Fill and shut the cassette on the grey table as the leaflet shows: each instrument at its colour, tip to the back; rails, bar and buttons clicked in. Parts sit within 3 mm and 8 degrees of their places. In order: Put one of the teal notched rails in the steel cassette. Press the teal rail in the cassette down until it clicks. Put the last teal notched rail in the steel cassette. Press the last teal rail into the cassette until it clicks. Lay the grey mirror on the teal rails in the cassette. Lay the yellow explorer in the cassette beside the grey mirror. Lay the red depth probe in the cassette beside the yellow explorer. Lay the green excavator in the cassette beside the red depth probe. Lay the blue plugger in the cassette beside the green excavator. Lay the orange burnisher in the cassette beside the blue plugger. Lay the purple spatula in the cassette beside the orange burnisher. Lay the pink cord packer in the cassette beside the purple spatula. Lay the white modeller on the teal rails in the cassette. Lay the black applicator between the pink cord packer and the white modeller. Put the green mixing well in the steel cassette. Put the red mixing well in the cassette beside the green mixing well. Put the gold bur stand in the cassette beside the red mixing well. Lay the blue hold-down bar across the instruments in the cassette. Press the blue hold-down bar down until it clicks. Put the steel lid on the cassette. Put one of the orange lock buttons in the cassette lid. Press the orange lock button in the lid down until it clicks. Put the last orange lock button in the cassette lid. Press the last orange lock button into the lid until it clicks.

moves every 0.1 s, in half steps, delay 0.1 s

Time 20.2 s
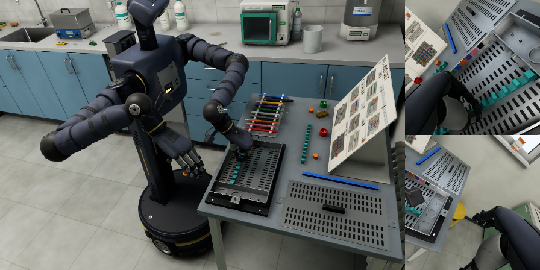C538 R468653417500600500586500448096t515488623i521606624m504606625r487607622l472604602e372634431 L512694461495599515407490536000t515464625i516442626m506456567r490459560l479459554e520638539

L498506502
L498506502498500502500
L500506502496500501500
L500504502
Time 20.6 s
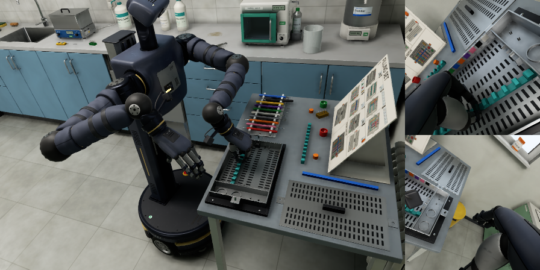C538 R468653417500600500586500448096t515488623i521606624m504606625r487607622l472604602e372634431 L512695461494599513407490536000t515464625i516442626m506456567r490459560l479459554e520639540

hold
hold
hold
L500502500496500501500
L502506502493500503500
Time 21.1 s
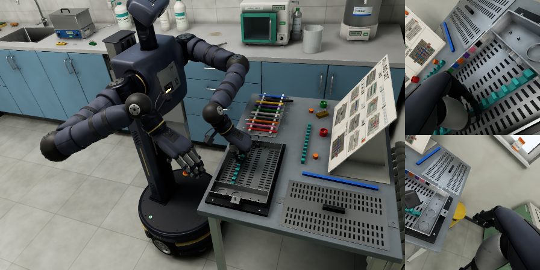C538 R468653417500600500586500448096t515488623i521606624m504606625r487607622l472604602e372634431 L511696461494599513407490536000t515464625i516442626m506456567r490459560l479459554e520639540

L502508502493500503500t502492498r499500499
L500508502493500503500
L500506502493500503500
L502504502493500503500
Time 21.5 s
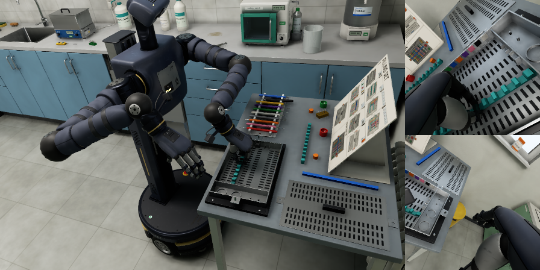C538 R468653418500600500586500448096t515488623i521606624m504606625r487607622l472604602e372634431 L512697462492599507408490537001t515464625i516442626m506456567r490459559l479459554e523641543

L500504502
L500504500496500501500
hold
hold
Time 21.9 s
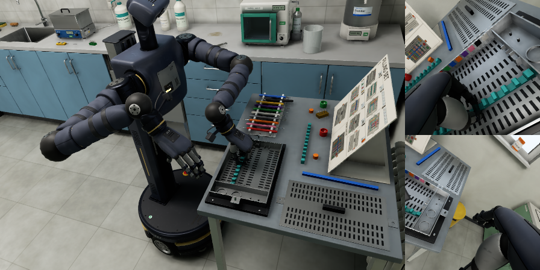C538 R468653418500600500586500448096t515488623i521606624m504606625r487607622l472604602e372634431 L512698462491599504408490537001t515465625i516442626m506456567r490459559l479459554e524642544

Lt501494498i501506498
Lt500498499i500502499
Lt500501500i500499500
Lt500502500i500498500
Lt500503500i499496500
Lt500504500i499495500
Lt500506500i499494500m500500502r500500502l500501502
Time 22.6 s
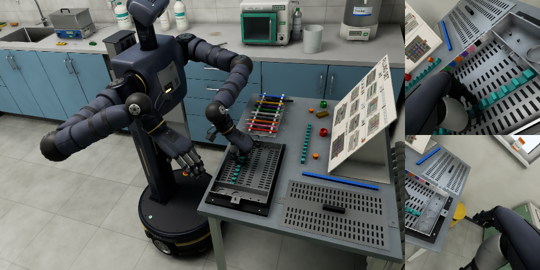C538 R468653418500600500586500448096t515488623i521606624m504606625r487607622l472604602e372634431 L512698461490599504408490537005t515468625i515439626m506456567r490459559l479459554e525642544

Lt500504499m500499503r500501505l500502503
L500500502t500502499i500498499m500499504
Lt500500499m500499503r500501504l501501503
L502498500i500501500r500500502
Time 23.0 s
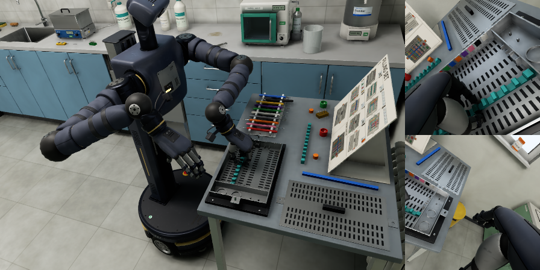C538 R468653418500600500586500448096t515488623i521606624m504606625r487607622l472604602e372634431 L511698462490599504408490537012t515472624i515435625m506455571r490460564l478461557e525642544

L502488500t500499500m500500502r500500502
L502480500l500500502
L504480499
L511484495m500501501
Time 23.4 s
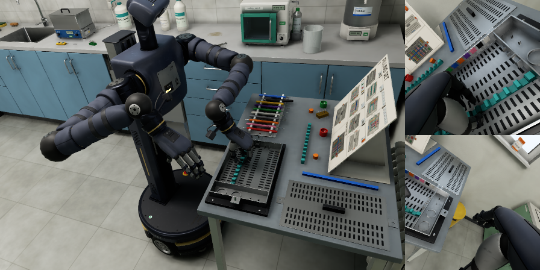C538 R468653418500600500586500448096t515488623i521606624m504606625r487607622l472604602e372634431 L512695461490599504408490537011t515471624i515435626m507455572r490460566l479461559e525641544

L517492494
L519498493m500501501
L513500496m500500501
hold
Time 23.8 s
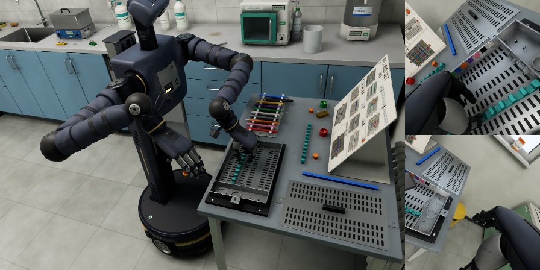C538 R468653418500600500586500448096t515488623i521606624m504606625r487607622l472604602e372634431 L515694460490599504408490537010t515471624i515435626m507456573r490460566l478461560e525640544

hold
L500506500
L502510498
L500512498
L500514500
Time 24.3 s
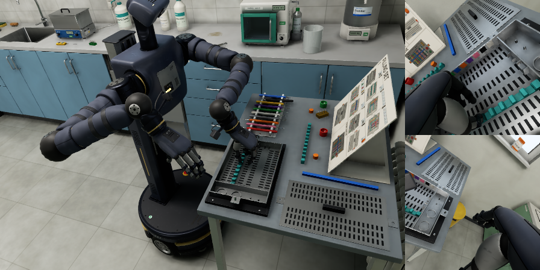C538 R468653418500600500586500448096t515488623i521606624m504606625r487607622l472604602e372634431 L516695460490599504408490537010t515471624i515435626m507456574r490460566l478461560e525641544

L500518502
L500522502
L500528502
L502532500t501501501
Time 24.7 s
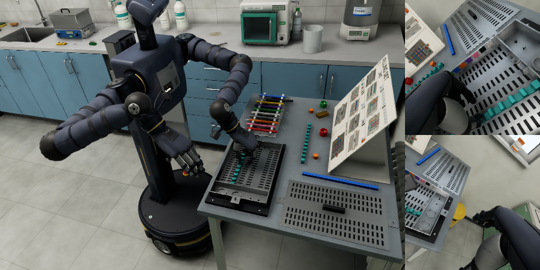C538 R468653418500600500586500448096t515488623i521606624m504606625r487607622l472604602e372634431 L515695460490599503408490538009t515470624i515435626m507456574r490460566l478461560e525641544

L502536500
L500540502t501501501
Lt502501501
hold
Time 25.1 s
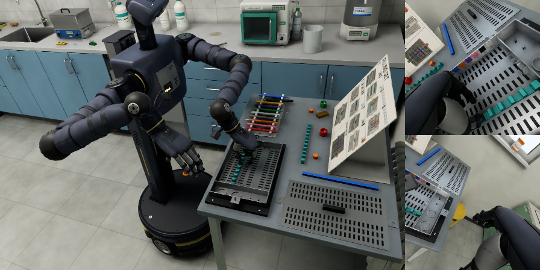C538 R467653418500600500586500448096t515488623i521606624m504606625r487607622l472604602e372634431 L515696460489599503408489538009t514470623i515435626m507456574r490460566l478461560e525642544

L502540500t502503502
hold
hold
L502528500
L502514500t503503502
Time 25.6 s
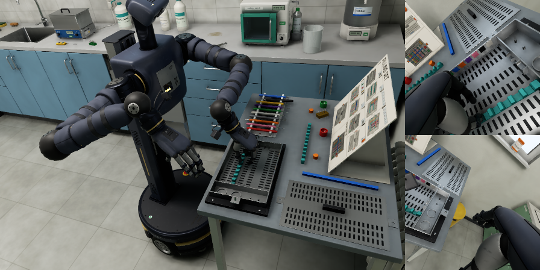C538 R467653418500600500586500448096t515488623i521606624m504606625r487607622l472604602e372634431 L515696460489599503408489538009t514470624i515435626m507456574r490460566l478461560e525642544

L500490500
L500466502t502505501i500498499
L511452506t500503500i500498500
L528456514t499500499i500498500e516470514
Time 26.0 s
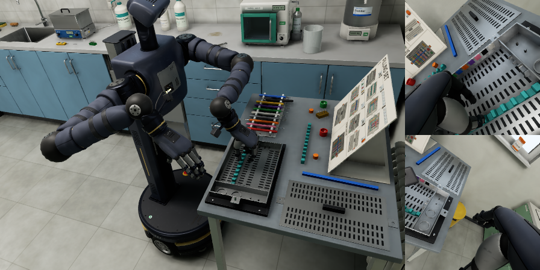C538 R468653417500600500586500448096t515488623i521606624m504606625r487607622l472604602e372634431 L516691460490599504408489538013t517474626i515435625m507456574r490460566l478461560e525640544

L553466522499500496500t498499499e526476528
L577476529499500496500e536484544
L590484535499500496500e538492546
L594488538499500496500e537494552
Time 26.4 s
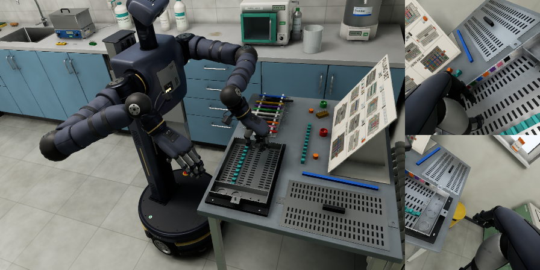C538 R468653417500600500586500448096t515488623i521606624m504606625r487607622l472604602e372633431 L532684466493600503408493537014t515474625i515434626m507456574r490460566l478461560e533635553

L596494538499500496500e533496549
L598496538497498495500e531498551
L598500538497498495500e527500548
L598502538499500496500
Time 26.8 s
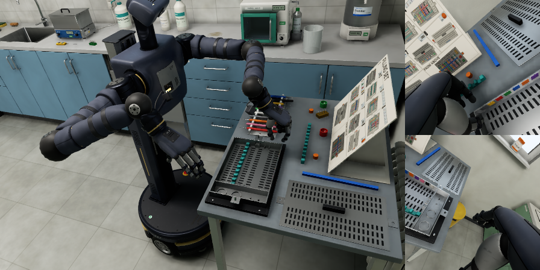C538 R468653418500600500586500448096t515488623i521606624m504606625r487607622l472604602e372633431 L551683473496600501407496537014t515474625i515434626m507456574r490460566l478461560e538634562

L594504536499500496500
L586508535499500496500
L573510529499500496500
L557512522
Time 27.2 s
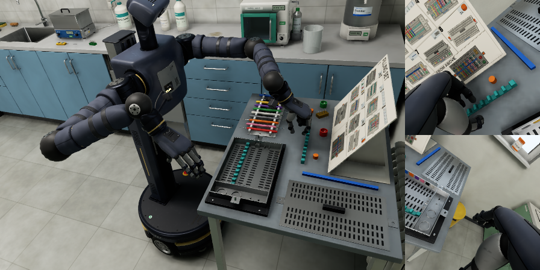C538 R468653418500600500586500448096t515488623i521606624m504606625r487607622l472604602e372634431 L573684482499600501407499537014t515474625i515434626m507456574r490460566l478461560e543636572

L538514516498500498500
L523514509
L510508503
hold
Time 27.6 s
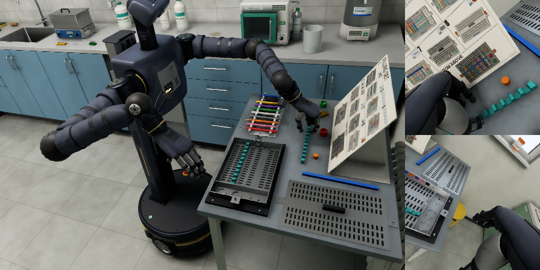C538 R468653418500600500586500448096t515488623i521606624m504606625r487607622l472604602e372634431 L579687484500600500407500537014t515474625i515434626m507456574r490460566l478461560e544638574

hold
L500514502
L500530502e500510498
L500536502e500510500
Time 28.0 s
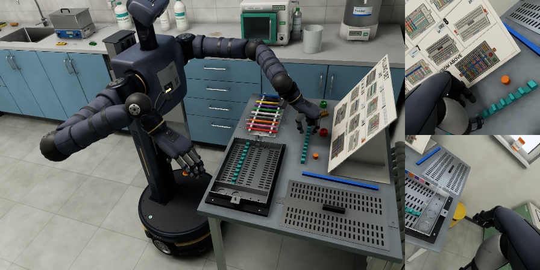C538 R468653418500600500586500448096t515488623i521606624m504606625r487607622l472604602e372634431 L579690484500600500407500537014t515474625i515434626m507456574r490460566l478461560e544639574

L500534500
L500532500
L500528502
L500524502
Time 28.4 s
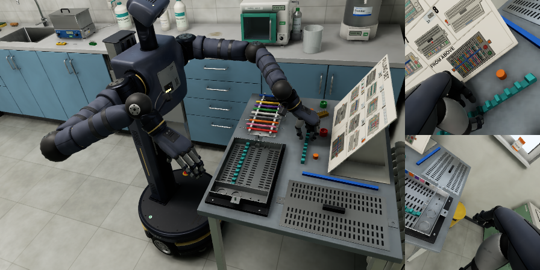C538 R468653418500600500586500448096t515488623i521606624m504606625r487607622l472604602e372634431 L579697484500600500407500537014t515474625i515434626m507456574r490460566l478461560e543642574

L500516500
L500508500
L500504500
hold
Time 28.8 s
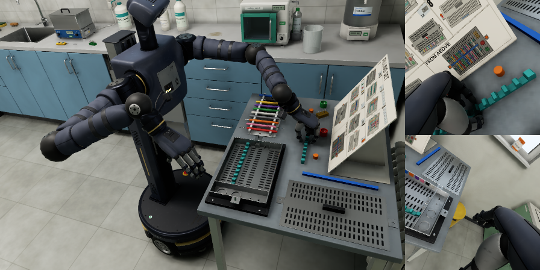C538 R468653418500600500586500448096t515488623i521606624m504606625r487607622l472604602e372634431 L579700484500600500407500537014t515474625i515434626m507456574r490460566l478461560e543644574

Lt500495500i500505500
Lt500494500
Lt500494500i500506500
Lt500494500i501506500
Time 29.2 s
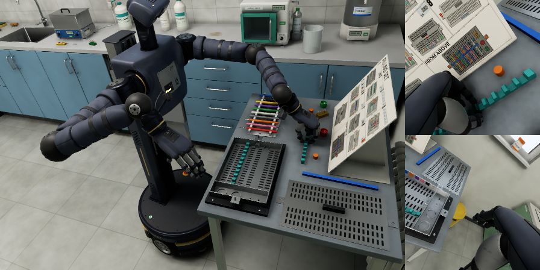C538 R468653418500600500586500448096t515488623i521606624m504606625r487607622l472604602e372634431 L579700484500600500407500537007t515469625i515438626m507456574r490460566l478461560e543644574

Lt500495500i501506500
Lt500495500i501506500
Lt500498499i500503499
Lt501493497i501507497m500501498r500500498l501499498
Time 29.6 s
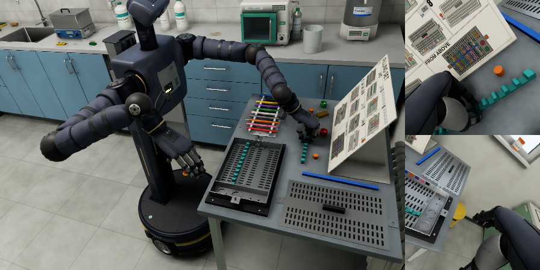C538 R468653418500600500586500448096t515488623i521606624m504606625r487607622l472604602e372634431 L579700484500600500407500537002t515466625i516442626m507456574r490460566l478461560e543644574

Lm500500497r500500497
Lt500492498i501507498l501500497
Lm500500497r500500497l500500497
Lm500500497r500500497
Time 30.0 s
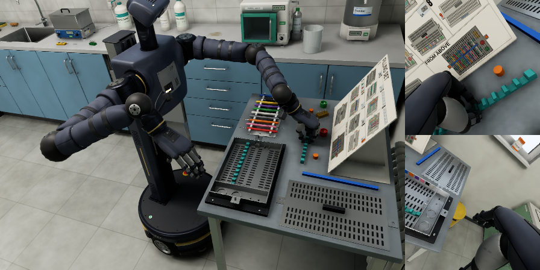C538 R468653418500600500586500448096t515488623i521606624m504606625r487607622l472604602e372634431 L579700484500600500407500537001t515465624i516442626m507456571r490460563l479461557e543644574

hold
L500496500t501493498i501508498m500500497r500499498l500499498
L500486500
L498472500
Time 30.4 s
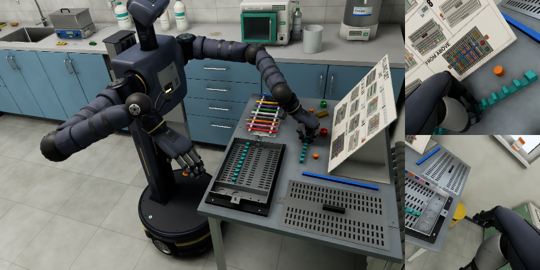C538 R468653418500600500586500448096t515488623i521606624m504606625r487607622l472604602e372634431 L579699484500600500407500537001t515465625i516442626m507456568r490460560l478460555e543644574

L496454499m500500499r500499499
L491438495
L470438482502500498500e495462479
L444446468507500497500
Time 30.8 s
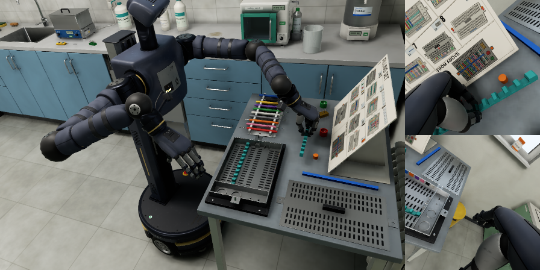C538 R468653418500600500586500448096t515488623i521606624m504606625r487607622l472604602e372634431 L576687482501600500407500537001t515465625i516443626m507456567r490459559l478460554e543637572

L423460457507498497500
L414472449506498499500
L411482447506500499500
L411490447507500497500e459484433
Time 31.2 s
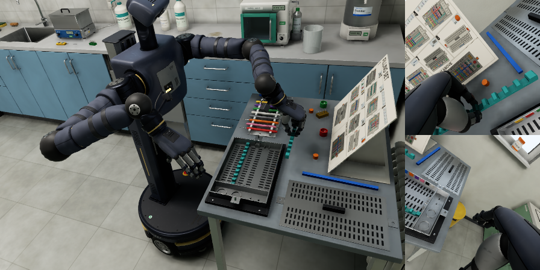C538 R468653417500600500586500448096t515488623i521606624m504606625r487607622l472604602e372633431 L558680472502600505407500536001t515465625i516443626m507456567r490459559l478460554e537633560

L409496446507498497500e453488435
L410502449507498497500e448496430
L418506452e450502440
L429512459504500499500e451506446
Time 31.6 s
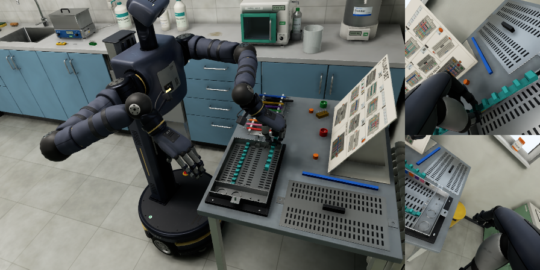C538 R468653417500600500586500448096t515488623i521606624m504606625r487607622l472604602e372633431 L538680461504599509407501536001t515465625i516443626m507456567r490459559l478460554e526632546

L446516470e460508458
L461520478e470506469
L479530489e484512484
L494538497500500500500e495522493
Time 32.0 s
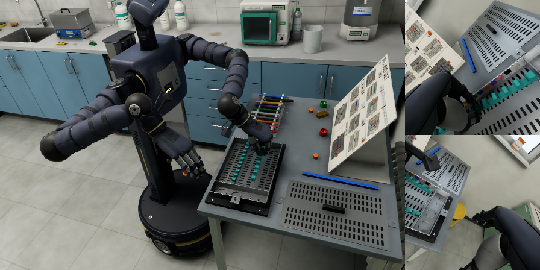C538 R468653418500600500586500448096t515488623i521606624m504606625r487607622l472604602e372634431 L530684456505599511406501535001t515465625i516443626m507456567r490459559l478460554e520633540

L502534500
L500526502
L500514502
hold
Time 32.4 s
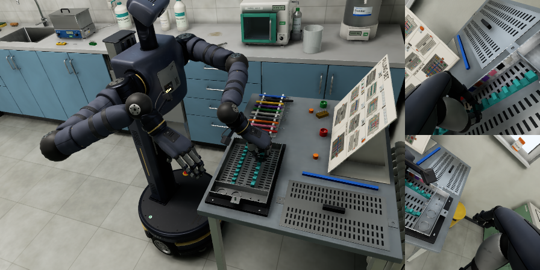C538 R468653418500600500586500448096t515488623i521606624m504606625r487607622l472604602e372633431 L529691456505599511406501535001t515465625i516443626m507456567r490459559l478460554e519637539

hold
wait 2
L500500498
L503500494
L501504494
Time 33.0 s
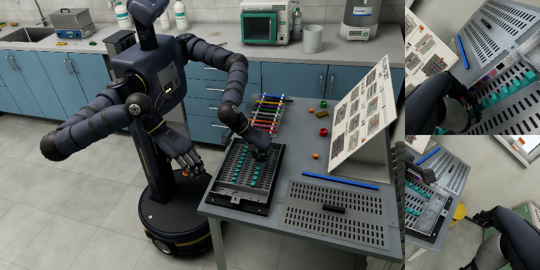C538 R468653418500600500586500448096t515488623i521606624m504606625r487607622l472604602e372633431 L530691455505599511406501535001t515465625i516443626m507456567r490459559l478460554e519637539

L499506496
L498508498
L498510500
L498510500e498516498
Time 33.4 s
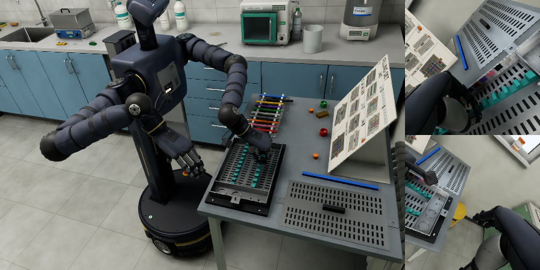C538 R468653418500600500586500448096t515488623i521606624m504606625r487607622l472604602e372633431 L530693454505599511406500535001t515465625i516443626m507456567r490459559l478460554e518639538

L498508500e500522502
L498506500
L500506502
L499508504498500500500
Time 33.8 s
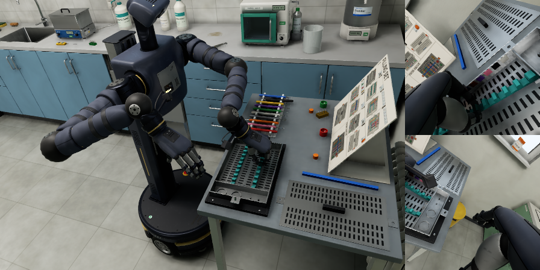C538 R468653417500600500586500448096t515488623i521606624m504606625r487607622l472604602e372634431 L529694454505599511406500535001t515465625i516443626m507456567r490459559l478460554e518641538

L500506502496500501500
hold
hold
hold
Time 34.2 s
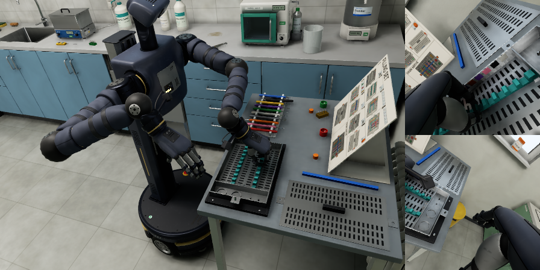C538 R468653418500600500586500448096t515488623i521606624m504606625r487607622l472604602e372634431 L529696454504599509406501535001t515465625i516443626m507456567r490459559l478460554e519642539

L500502502496500501500
L502506502493500503500
L502508502493500503500
L500508502493500503500
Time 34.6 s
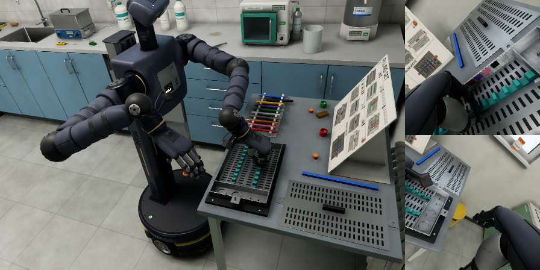C538 R468653418500600500586500448096t515488623i521606624m504606625r487607622l472604602e372634431 L529697454503600505406500535001t515465625i516443626m507456567r490459559l478460554e521644540

L500506502493500503500
L500506502494500501500
L500504502496500501500t502493498
L502504502496500501500
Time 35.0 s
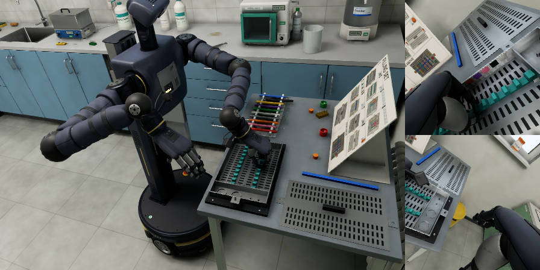C538 R468653418500600500586500448096t515488623i521606624m504606625r487607622l472604602e372634431 L529698455501600501406500535001t515465625i516443626m507456567r490459559l478460554e523645542

hold
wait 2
Lt501496499i501504499
Lt500499500i500500501
Lt500502500i500498500
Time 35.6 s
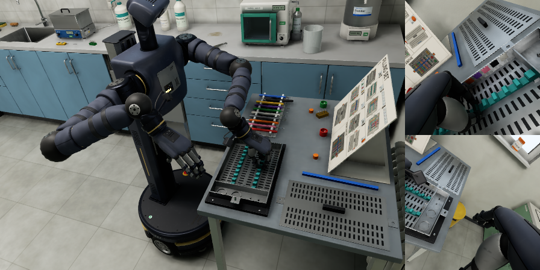C538 R468653418500600500586500448096t515488623i521606624m504606625r487607622l472604602e372634431 L529698455501600500406501535001t515466625i516443626m507456567r490459559l478460554e523645543

Lt500503500i499497499
Lt500504500i499496499
Lt500506499i499492499m500500502r500500502l500500501
Lt500503500i499494500m500499503r500501504l501501503
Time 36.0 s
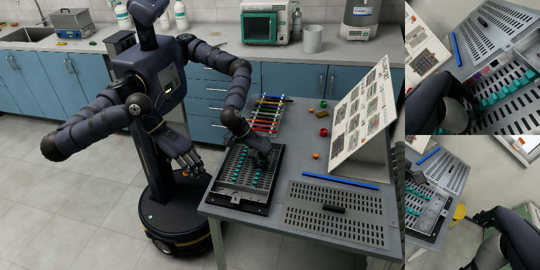C538 R468653418500600500586500448096t515488623i521606624m504606625r487607622l472604602e372634431 L529699455501600500406501535007t515469625i515439626m507456567r490459559l478460554e523645543

Li500497500m499499504r500501505l501502503
Lr500501504l501502503
Ll500500502
L500494500m500500502r500500502l500500502
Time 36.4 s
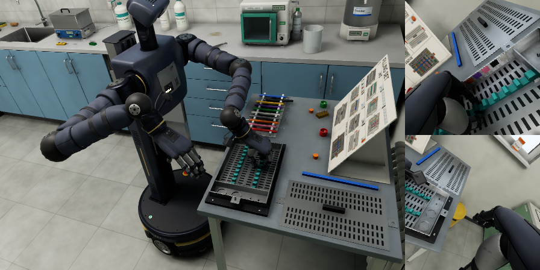C538 R468653418500600500586500448096t515488623i521606624m504606625r487607622l472604602e372634431 L529698455501600500406501535012t515472625i515434626m506455570r490460564l479462557e523645543

L500482500
L502476500m500500502l500500501
L508478499
L513486496m500501501
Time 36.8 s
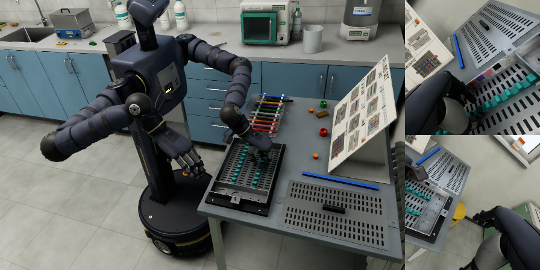C538 R468653418500600500586500448096t515488623i521606624m504606625r487607622l472604602e372634431 L530694454501600500406501535012t515472625i515435626m506455572r490460566l479461559e523643543

L519494493m500501501
L515500492
L508500497m500500501
L502500500m500500501
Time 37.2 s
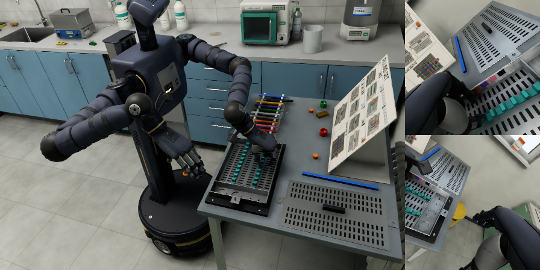C538 R468653417500600500586500448096t515488623i521606624m504606625r487607622l472604602e372634431 L533694453501600500406501535011t515472625i515435626m506456573r490460566l479461559e523643542

hold
hold
L500504500
L500508498
L500512498
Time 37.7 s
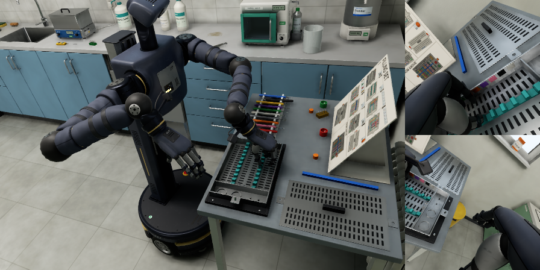C538 R468653418500600500586500448096t515488623i521606624m504606625r487607622l472604602e372634431 L533694453501600500406501535011t515472625i515435626m506456574r490460566l479461559e523643542

L500514500
L502518502
L502524500
L502528500
